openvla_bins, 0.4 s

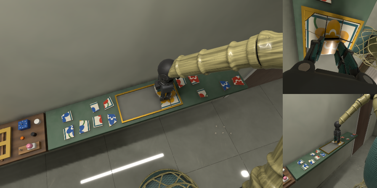R 117 -3 886, 4 42 91, 21 89 -42, 43. Base. Camera 856, -4 -41 -91

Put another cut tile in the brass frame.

128 129 130 128 128 128 87 128 128 128
